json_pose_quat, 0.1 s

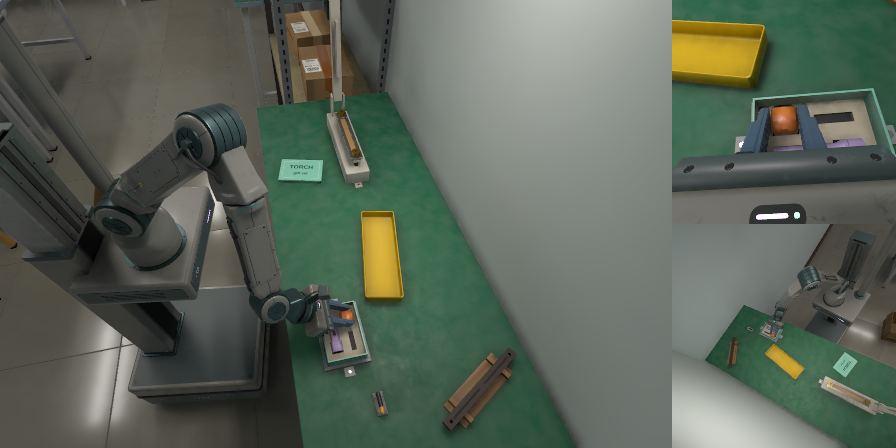R 567 -221 38, 74 11 -66, 15 -99 0, 31. Base. Camera 520 -583 888, 4 61 -79, 100 -6 0
{"arm": {"position": [0.567, -0.221, 0.038], "rotation": [0.030, -0.908, -0.070, -0.412], "gripper": 0.031}, "base": [0.000, 0.000, 0.000]}

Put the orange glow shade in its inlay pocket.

{"arm": {"position": [0.567, -0.220, 0.038], "gripper": 0.046}}
